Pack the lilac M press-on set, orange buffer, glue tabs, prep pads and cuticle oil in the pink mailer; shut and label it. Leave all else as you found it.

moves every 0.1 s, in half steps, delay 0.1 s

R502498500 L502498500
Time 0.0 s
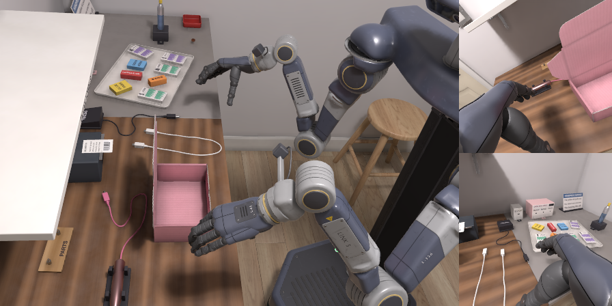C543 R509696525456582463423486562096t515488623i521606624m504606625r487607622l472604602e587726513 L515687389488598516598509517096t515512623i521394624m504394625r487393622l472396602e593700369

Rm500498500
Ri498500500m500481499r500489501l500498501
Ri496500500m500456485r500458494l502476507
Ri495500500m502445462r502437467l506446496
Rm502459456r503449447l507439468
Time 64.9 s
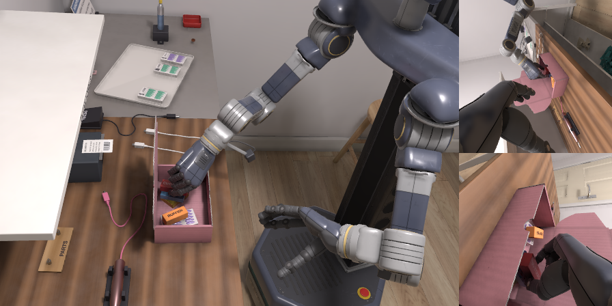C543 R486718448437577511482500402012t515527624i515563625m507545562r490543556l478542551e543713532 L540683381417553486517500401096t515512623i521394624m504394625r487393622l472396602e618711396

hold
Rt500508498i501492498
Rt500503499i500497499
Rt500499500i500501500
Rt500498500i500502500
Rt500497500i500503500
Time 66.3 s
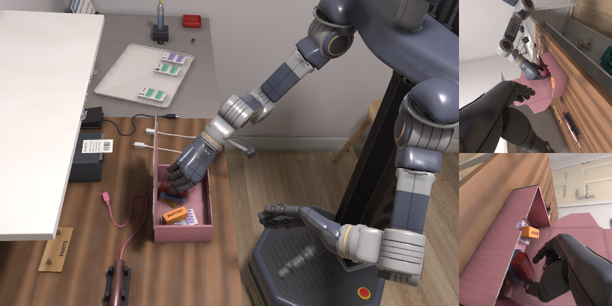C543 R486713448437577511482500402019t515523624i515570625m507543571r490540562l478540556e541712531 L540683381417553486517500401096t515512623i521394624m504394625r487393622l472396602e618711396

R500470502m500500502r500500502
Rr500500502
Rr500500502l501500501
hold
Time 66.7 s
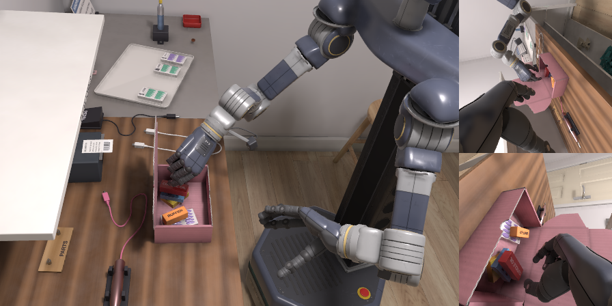C543 R486707448437577511482500402019t515523624i515571625m506543574r490540565l478540559e537708530 L540683381417553486517500401096t515512623i521394624m504394625r487393622l472396602e618711396

hold
Rl500499501
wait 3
Lm500501500
Li498500500m500515500r500508501l500501501
Li496500500m500547485r500538496l502520507
Li495500500m501555465r502563471l505552498
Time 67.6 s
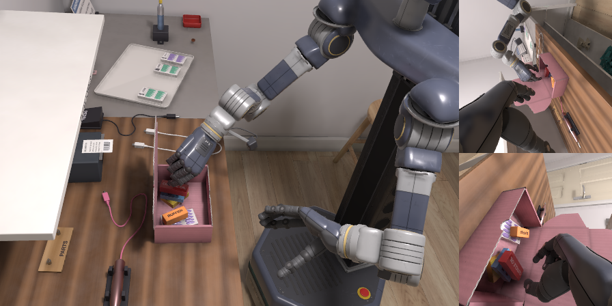C543 R486707448437577511482500402019t515523624i515571625m506543574r490540566l478539560e537708530 L540683381417553486517500401096t515512623i520394624m504404625r487398622l472397603e618711396

Lm502542453r502554450l507562471
Li498500500m502518464r502527451l505541452
Lr501505473l502514464
Ll500499485
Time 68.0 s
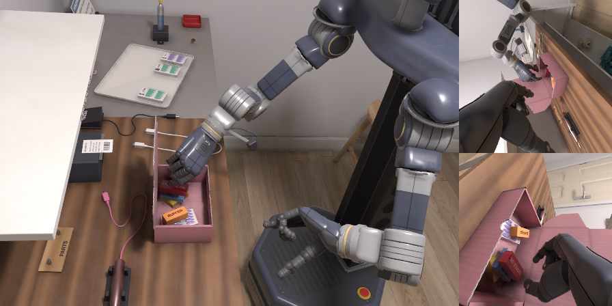C543 R486707448437577511482500402019t515523624i515571625m506543574r490540566l478539560e537708530 L540683381417553486517500401071t515512623i516395624m506456577r489460571l479462570e618711396

Lr500499497l501500497
Ll501500498 B500503497
B499513491
Ll500500498 B498526481
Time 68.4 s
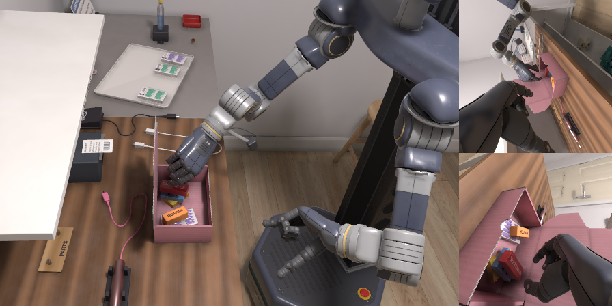C543 R486707448437577511482500402019t515523624i515571625m506543574r490540566l478539560e538708530 L540683382417553486517500401072t515512623i516395624m506457575r490460566l479461563e617711396

Ll500500498 B498538472
B498548465
Ll500500499 B498554460
B498556458
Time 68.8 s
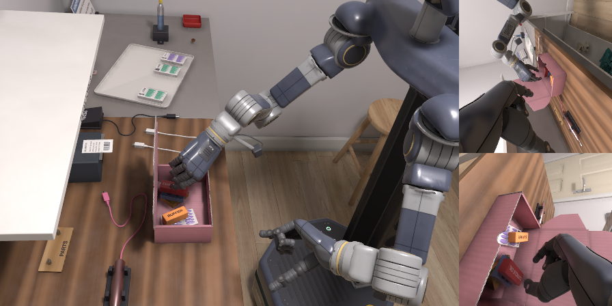C543 R488707444438577517473500404019t515523624i515571625m506543574r490540566l478539560e546708523 L536683373416553494508500400072t515512623i516394624m506457575r490459566l479461560e615711382

B498555459
R500500504 B499551462
B499542468
B499531476
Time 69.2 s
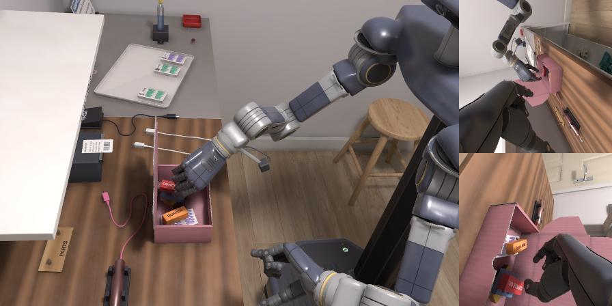C543 R491707439440577524463500407019t515523624i515571625m506543574r490540566l478539560e558708510 L530683363415553503497501400072t515512623i516394624m506457575r490459566l478461560e609711362

B499519486
hold
hold
hold
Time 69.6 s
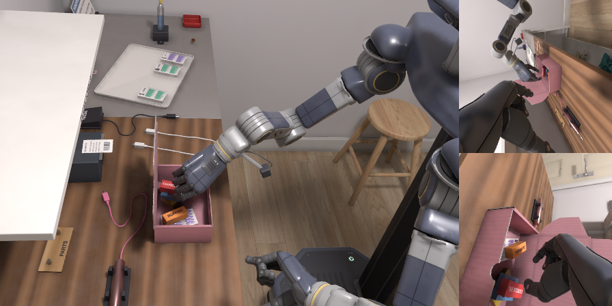C543 R491707437442577527458500409019t515523624i515571625m506543574r490540566l478539560e562708504 L527684359416553507492500400072t515512623i516394624m506457575r490459566l478461560e605711354

hold
hold
hold
hold
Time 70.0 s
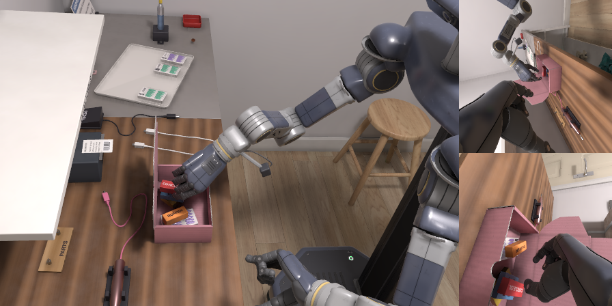C543 R491707438442577527458500409019t515523624i515571625m506543574r490540566l478539560e562708504 L527683359416553507492500400072t515512623i516394624m506457575r490459566l478461560e605711354

hold
R498496518498488504500t500497500i500503500 L487502511500504500500t500498500i500501500
R496492535499476508500 L472506521500510502500t500490501i500509501
R491488549497468510500 L459508530500514502500t500487501i500512501
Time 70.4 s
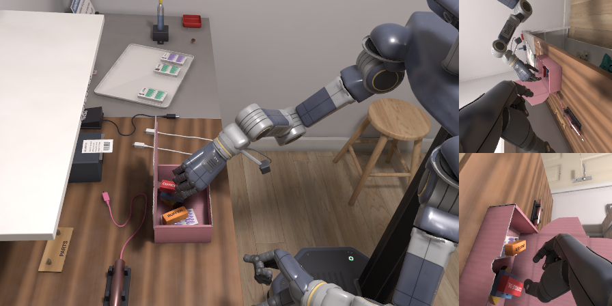C543 R491707439440576525462499408020t515522624i515572625m506543574r490540566l478539560e563709506 L526684360416553508491501400071t515512623i516395624m506457575r490459566l478461560e605711354

R490486557497462512500 L451510535500516502500t500485501i500516501
R490486559495460513500 L447512536500518504500t500487500i500514500
R488486560495460513500 L447512536500518504500t500487500i500513500
R486486560497460512500 L447512536500518502500t500486500i500513500
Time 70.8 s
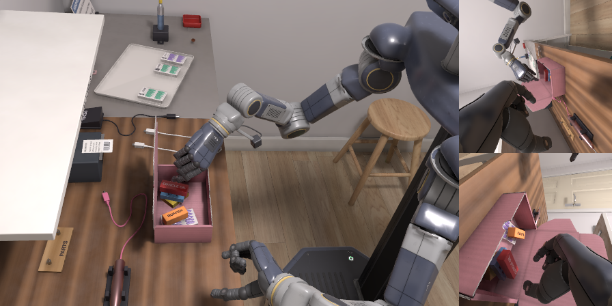C543 R488704451428570502492495400023t515520624i515574625m506543574r490540566l478539560e568712517 L514687369417551520477501403042t515493624i516415625m506457575r490459566l478461560e599709355

R486486560497460512500 L448512538500518502500t500493500i500506500m500500499l501500499
R486486558497460514500 L448512538500518504500t501481497i501518497m500500497r500500498l501499498
R486486556497460514500 L447512536500518504500t500498500i500502500m500499500r501500500l501500500
R484486554497460514500 L447510536500518504500i500501500m500500501
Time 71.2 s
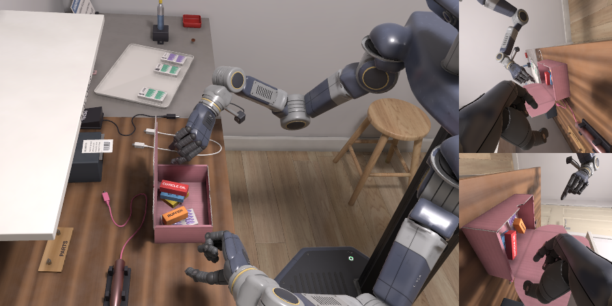C543 R484701463424562479522494403023t515520624i515574625m506543574r490540566l478539560e571711526 L502690377420550532463501407018t516477623i516431624m506457573r490459565l479461559e590705355

R482486554497460512500 L447510536500518504500t499505501i499494501r500500501l500500501
R478486555497458512500 L447512536500518502500
R475486553497460514500 L449512534500518502500
R471488549497462514500 L453510531500516502500
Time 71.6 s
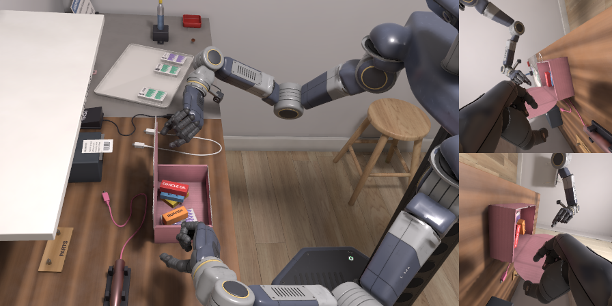C543 R480698474429554455551495414023t515520624i515574625m506543574r490540566l478539560e567705532 L490693385424548544450501413024t515481624i515426625m506457574r490459566l479461560e580699357

R468488544499466512500 L461508528500512502500
R471488533499472508500 L470506521500510502500
R478490522499480506500 L479506514500508502500
R489496511500490504500 L491502507
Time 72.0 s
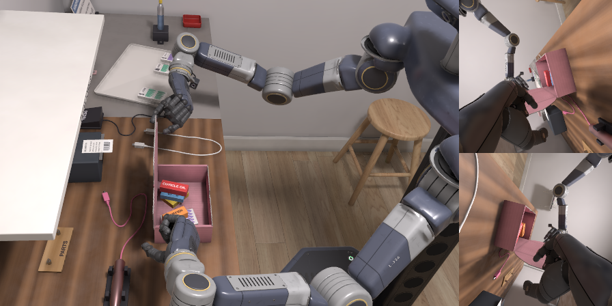C543 R473695482438548438570499429023t515520624i515574625m506543574r490540566l478539560e557693533 L481695391428547551442500419024t515480624i515426625m506457574r490459566l479461560e571691360

hold
hold
L502498500
hold
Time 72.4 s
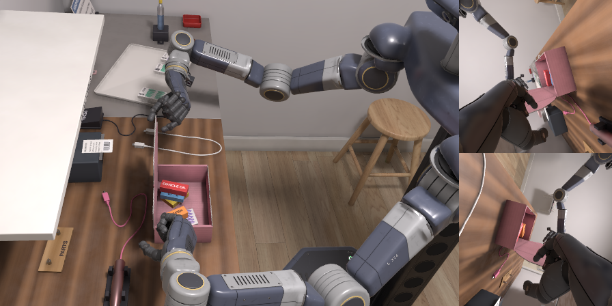C543 R473695483439547436572500431023t515520624i515574625m506543574r490540566l478539560e555690533 L481695392429547552441500419024t515480624i515426625m506457574r490459566l479461560e569690361

hold
R502498500
L504498502
R504496498
hold
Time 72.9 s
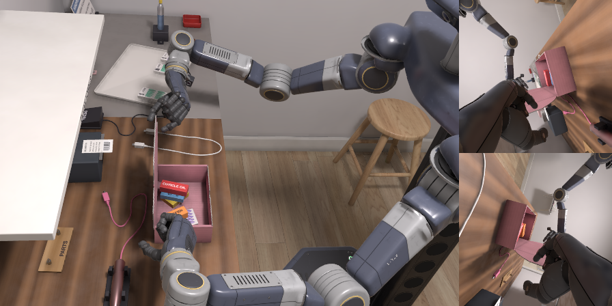C543 R472695483439547436572500431023t515520624i515574625m506543574r490540566l478539560e555690533 L480695392429547552441500419024t515480624i515426625m506457574r490459566l479461560e569690361

hold
hold
R505500471 L501498530e498502504
R508498443 L498498559
R507498433500504500500 L493498567500498502500
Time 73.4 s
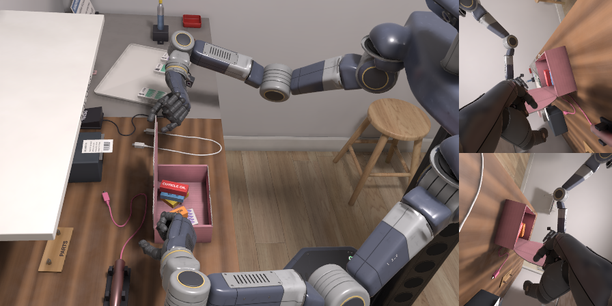C543 R473695482439547437572500430023t515520624i515574625m506543574r490540566l478539560e555691532 L480695392429547552441500419024t515480624i515426625m506457574r490459566l479461560e570691361

R505500437500508500500e502516484 L491498563500494502500
R505500449500516500500 L493498551500484500500
R504498465500526500500 L500500536500474500500
R508498479500532502500 L505498524500468500500
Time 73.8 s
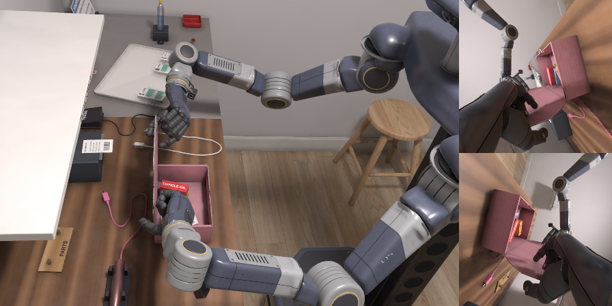C543 R473695467435548441567500426023t515520624i515574625m506543574r490540566l478539560e556695529 L478695408426547547446500416024t515480624i515426625m506457574r490459566l479461560e570695366

R511498487498534502500 L508498515500466500500
R513498491498536500500t500500501 L511498511500464500500
R513500493500536500500 L513500509500464500500
R513500493500536500500 L511498509500464502500t500495500i500502500
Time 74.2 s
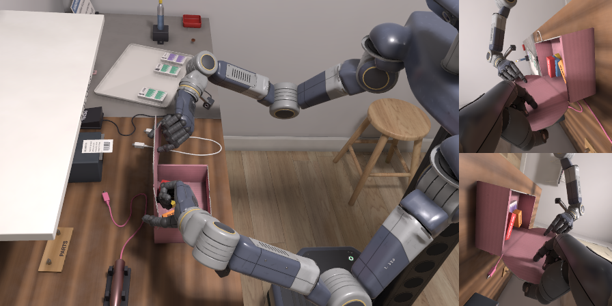C543 R474695464422547460546500411026t515517624i515574625m506543574r490540566l478539560e563704529 L479695410416547526470500405026t515483624i515426625m506457574r490459566l479461560e577705368

R513500493500536500500t500504500 L511498509500464502500t501490499i501507499m500500497r500500498l500500498e527526509
R513500493500536500500 L511500511500464500500t501485497i501512498r500500497l501500497
R511500491500536500500t500504499 L511500511500464500500t500501500i500498501m500500501r500500501l501500500
R511500489502536500500t500504499 L509500513500464500500r500500502l500500501
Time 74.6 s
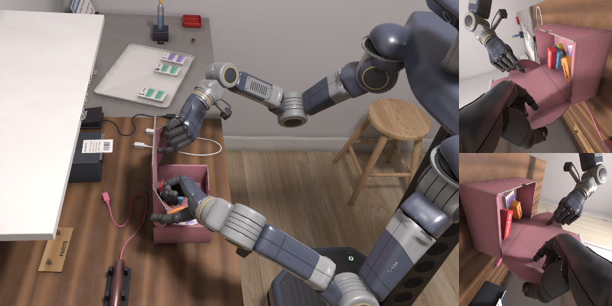C543 R476695464414547482520500402026t515517625i515574625m506543574r490540566l478539560e570710527 L481695411412547503497500400016t516476624i516432624m506457572r490459564l479461558e584711370

R511500489502536500500 L509500513498464500500t499509501i499492501
R511500489500536500500 L509500513498464500500t499505501
R513500489500534500500t500502500e503510476 L510500515500466500500
R517498486500520500500i499501500 L512498517500480500500
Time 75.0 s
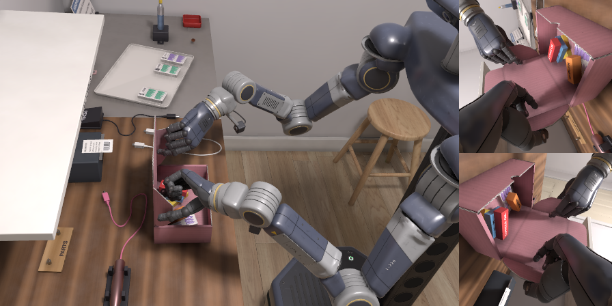C543 R478695463412547506493500400023t515520624i515574625m506543574r490540566l478539560e572714522 L483695413414547479524500403026t515483624i515426625m506457575r490460566l478461559e587715376

R519498486500504500500t500501500 L516498516500496500500t500498500
R521500486500492500500 L518500518500508500500t500497500
R522500484502484502500 L518500520500516500500t500496499
R520498482500480500500t500500501 L516498522500520500500
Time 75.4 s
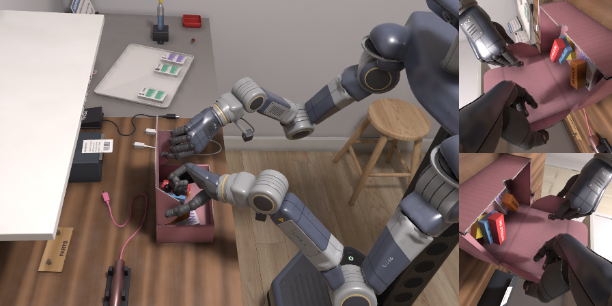C543 R482695460413547511487499401023t515521624i515574625m506543574r490540566l478539560e573715520 L485695416416547474530500405028t515484625i515426625m506457575r490460566l478461559e587717378

R516498480500482500500 L512498523500518500500t500496499
R512500479500484500500 L506500523500516500500t500497500
R506500479500484500500t501502500 L502500522500516500500
R502500498500492500500 L502500502500508500500t501496500
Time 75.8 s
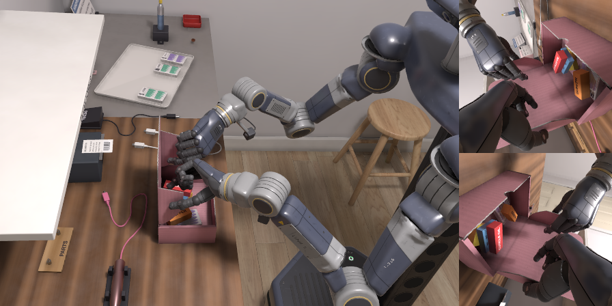C543 R485695455412547499501500400026t514518625i515574625m506543574r490540566l478539560e573715521 L488695421413547485517500401026t515482624i515426625m506457575r490460566l478461559e588716377

R496498519500504500500t501503499 L500500482500496500500
R491498529500508500500 L497498470500492500500t501496500
R489498529500508500500t501502499 L495498468500492500500
R487500534500506500500 L494500466500494500500
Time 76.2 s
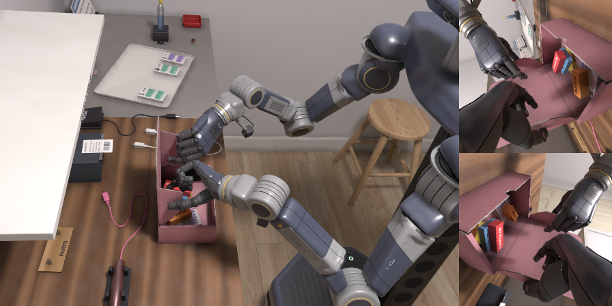C543 R484695457412547499501500400024t515520625i515574625m506543574r490540566l478539560e574715522 L487695419413547486516500401023t515480624i515426625m506457575r490460566l478461559e588716376

R492500537t500499500 L500500464t500499500
R510498537500502500500 L516498464t500502500
R530498533 L535498470
R547498525 L550498483
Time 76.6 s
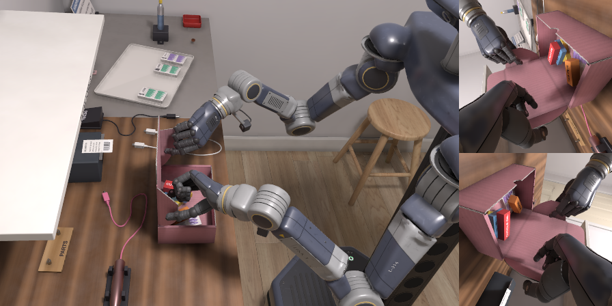C543 R483695465412547502498500400024t515520624i515574625m506543574r490540566l478539560e576715524 L488695411413547484518500402022t515478624i515426625m506457575r490460566l478461559e590717375

R554498516 L556498494t500501500
R549498511 L550498501t500501500
R537500508 L538500502
R521500504 L520500500
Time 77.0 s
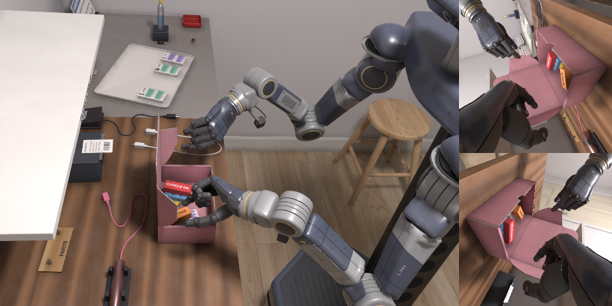C543 R493695469412547502498500400024t515520624i515574625m506543574r490540566l478539560e584720524 L498694409413546484518500402024t515480624i515426625m506457575r490460566l478461559e598721376

hold
hold
hold
R499480488489510493500t500504500i501496500 L502502502499500494500t500496500i500503500
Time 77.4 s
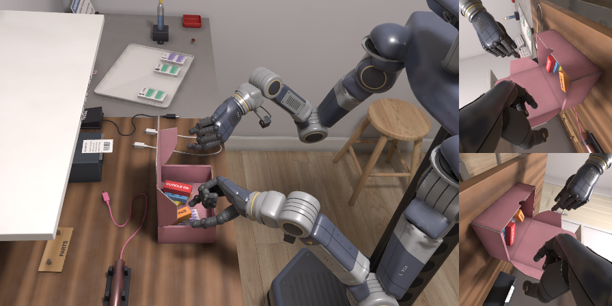C543 R496695470412547502498500400024t515520624i515574625m506543574r490540566l478539560e586721524 L501695409413547484519500402024t515481624i515426625m506457575r490460566l478461559e600722377

R495462476480522486500i501495500 L504504504501500490500t500495500i500504500
R492452467476530482500t499504500i500495500 L504508504503502486500t500495500i500504500
R492446465472534479500t500504500i500496500 L503510506502504482500t500496500i500504500
R492444465467534477500i500496500 L503510506502504482500t500497500i500504500
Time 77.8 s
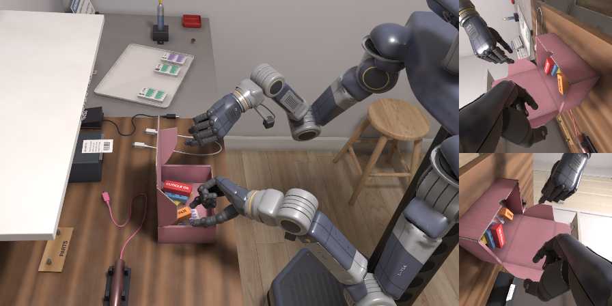C543 R494689465417555508484489402018t515523624i515570625m506543574r490540566l478539560e578717522 L501696410417553484518499402018t515476624i515429625m506457575r490460566l478461559e597720376

R490444465468536479500t500501500i500498500 L505512506504504479500i500504500
R488446465470536479500t500506499i500494499m500500498r500500498l501500498 L505514508504504477500t501491498i501509498m500500499r500500499
R488446465469536477500t500501500i500499500m500501500r500500501l501500500 L503512508504504477500t500499500i500501500r500501500
R486450465469536477500t500505499i500495499m500500499r500500499l500500499 L503512508504504479500t500492498i501507498m500500499r500500499
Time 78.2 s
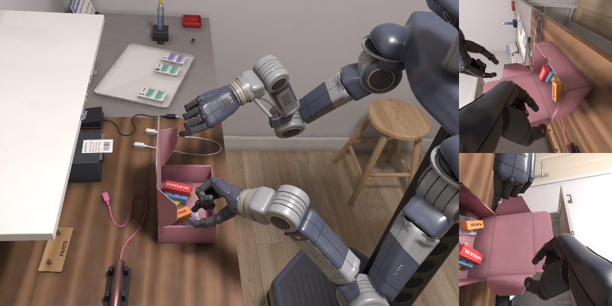C543 R493679459428569513459473413014t515526624i516567625m506543574r490540566l478539560e562708513 L502699411424564488515499401013t515473624i515433625m506457575r490460566l478461559e592717373

R484452465470536479500t500499500i499500500m500500501r500500501l500500501 L505514508504504479500t499503501i499496501m500500501r500500501
R482456466470536479500i500501500m500500501 L505514508502504478500i499497501m500500501
R478460466469536477500t500498501 L503512508502504478500
R474466467469534477500 L503512508504504481500
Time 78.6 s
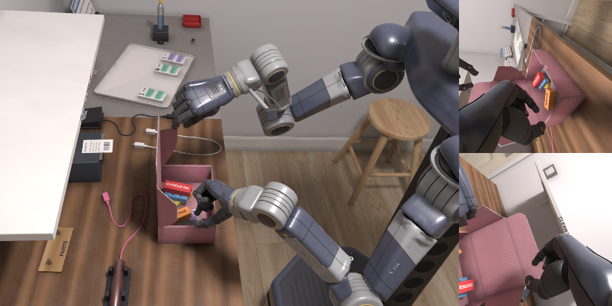C543 R489667450447584512429464439010t515529624i515565625m506543574r490540566l479539560e551696500 L503703413437577492511499401009t515470624i515435625m506457574r490460566l478461559e587714372

R474472465472534479500 L503512508502504484500t500501500
R472480467472536479500i499500500 L503508506503504486500
R471488469474534479500 L502506504503502488500
R473496475478526484500 L502506504501502490500
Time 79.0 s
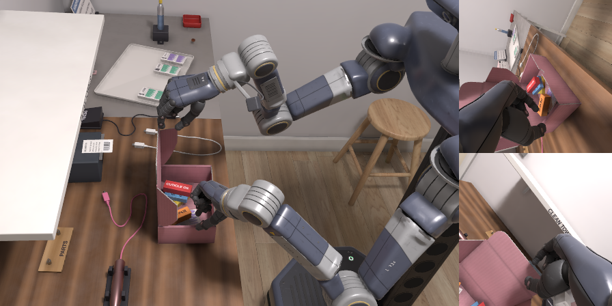C543 R483662442465594503411468468012t515527625i516566625m506544574r490540566l479539560e547685488 L503706414448585495508499400012t515472624i515433625m506457575r490460566l478461559e583711371

R480498480485520490500 L502504504501502492500
R489498491491510495500 L502500504
hold
hold
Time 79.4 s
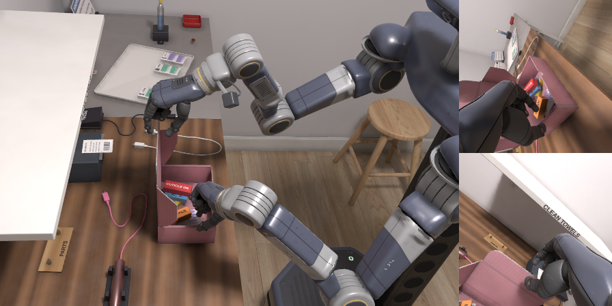C543 R479662437475597497404474486012t515527625i515566625m506544574r490540566l479539560e546679482 L504708415453588497507500400012t515472624i515433625m506457575r490460566l478461559e581710371

hold
R502500502
hold
R502500504 L502500502
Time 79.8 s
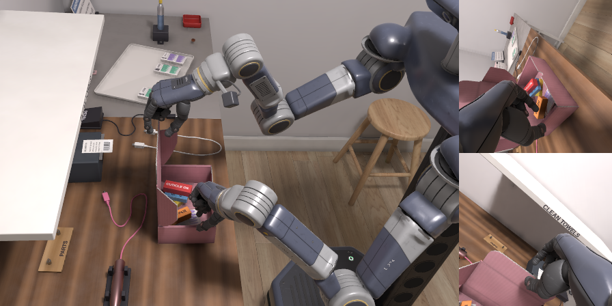C543 R478662437474597496404474486012t515527625i515566625m506544574r490540566l479539560e546680482 L504708415453588497507500400012t515472624i515433625m506457575r490460566l478461559e581710371

R502500504
hold
hold
R500514502 L502514502
R498530500500502500500 L502528500
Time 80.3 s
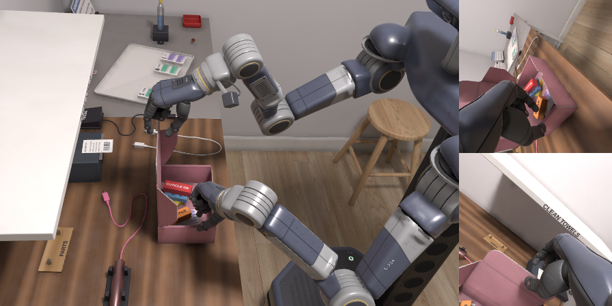C543 R478662437474597496405474486012t515527625i515566625m506544574r490540566l479539560e546680483 L504708415453588497507500400012t515472624i515433625m506457575r490460566l478461559e581710371

R500536502 L502534500
R502532502 L502530502
R502518502 L500516502
hold
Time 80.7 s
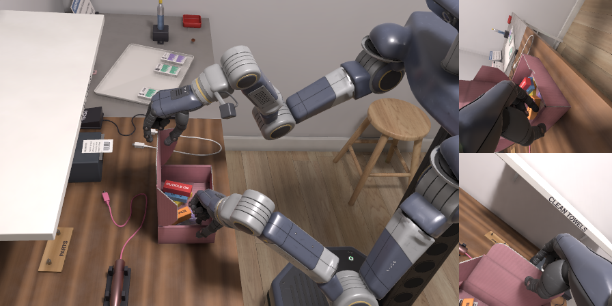C543 R478669437474597496404474486012t515527625i515566625m506544574r490540566l479539560e548685484 L504714415453588497507500400012t515472624i515433625m506457575r490460566l478461559e585713373

R502500502
hold
Rt500505500i500497500 Lt500496500i500504500
Rt500506500i500496500 Lt500495500i500505500
Li500505500
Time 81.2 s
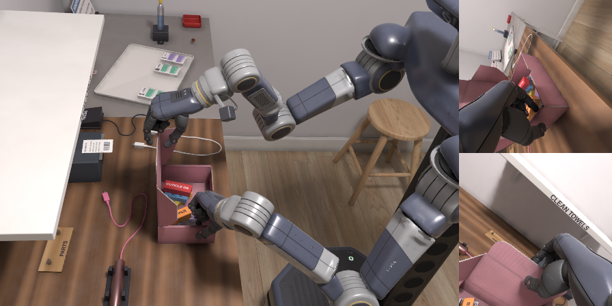C543 R478670437474597496404474486009t515530625i515565625m506543574r490540566l479539560e548686484 L504715415453588497507500400010t515471624i515435626m506457575r490460567l478461559e585713373

Rt500505500i501496500 Lt500496500i500505500
Rt500505500i501496500 Lt500496500i501505500
Rt500505500i501496500 Lt500496500i501506500
Rt500505500i500496500 Lt500496500i501506500
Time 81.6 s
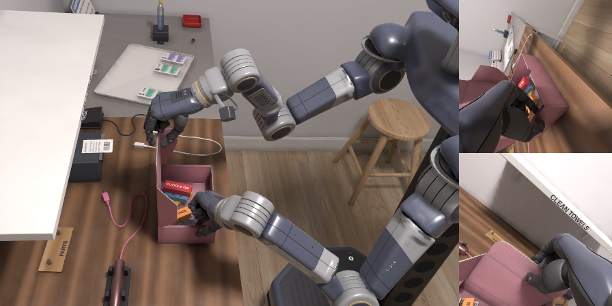C543 R478670437474597496404474486001t515536625i516560625m506544574r490540566l479539560e548686484 L504715415453588497507500400001t515465624i516441626m506457575r490460567l478461559e585713373

Rt500505500i500496501 Lt500495500i500506500
Rt500505500i500496500 L502500502t500499500i500505500
Ri501494500 Lt501492497i502509496m500500499r500500499
Rt500504498i501495498 Lt502484494i503516493m500500497r500500497l501500497
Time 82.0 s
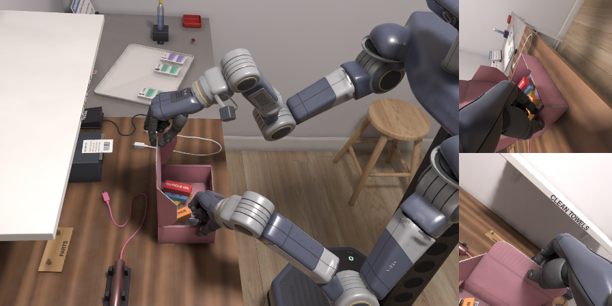C543 R478670437474597496404474486000t515541625i516556626m506543574r490540566l479539560e548686484 L504715415453588497507500400000t515464625i516445626m506457575r490460566l478461559e585713373

Rt501512495i502487495m500500498r500500498l500501498 L502500500t503478491i504520490
Rt502520491i503481491m500500497r500500497l501500497 Lm500500497r500500497
Rt502522491i504480491m500500497l501500497 Li504521491m500500497r500500497l501500498
R504498502500500502500m500500497r500500497l501500497 Lt502479492m500500497r500500497l501499498
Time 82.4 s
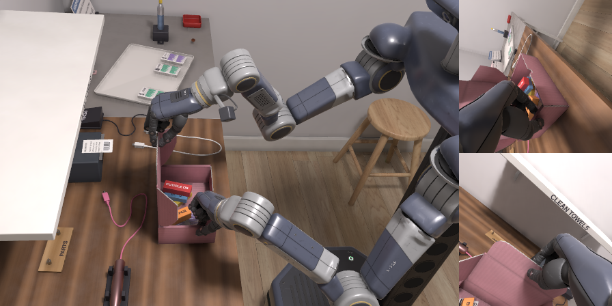C543 R478670437474597496404474486000t517543624i520554626m506544572r490540564l479539558e548686484 L504715415453588497507500400000t515462624i516446625m506457571r490460563l479461556e585713373

R508498501497500514500m500500497r500500497 L502502502m500500497r500500497l500500498
R512500503497500524500i504480491m500500497l500500498e515540525 L502504502i504521490m500500497r500500497l500500498
R515500504495500531500m500500497r500500497l500500498
R517502504494500535500 Lm500500497r500499497l500499498
